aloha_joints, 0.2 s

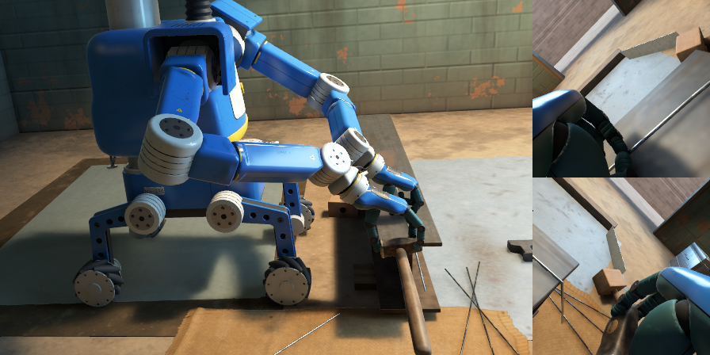R joints -2 77 -24 120 26 -45 59, 492 -375 241, 14 -1 -99, 99 -6 14, 56, tips 13 12 124, 25 77 125, -1 89 126. L joints 61 7 -80 80 14 -80 93, 544 -146 200, 14 0 -99, -99 0 -14, 0, tips 18 -38 105, 20 -51 107, 6 -44 63. Torso joints 20. Base. Camera 379 -1467 784, -12 94 -33, 99 10 -8
[1.058, 0.119, -1.403, 1.395, 0.243, -1.398, 1.627, 0.00, 0.018, -0.038, 0.105, 0.020, -0.051, 0.107, 0.006, -0.044, 0.063, -0.027, 1.340, -0.418, 2.091, 0.449, -0.783, 1.037, 0.58, 0.013, 0.012, 0.124, 0.025, 0.077, 0.125, -0.001, 0.089, 0.126, 0.020, 0.000, 0.000, 0.000]

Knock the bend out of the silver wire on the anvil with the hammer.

[1.071, 0.129, -1.408, 1.447, 0.204, -1.448, 1.646, 0.00, 0.018, -0.041, 0.104, 0.020, -0.049, 0.106, 0.006, -0.044, 0.064, -0.027, 1.342, -0.415, 2.097, 0.443, -0.791, 1.039, 0.43, 0.018, 0.049, 0.116, 0.020, 0.059, 0.121, 0.004, 0.073, 0.123, 0.021, 0.000, 0.000, 0.000]
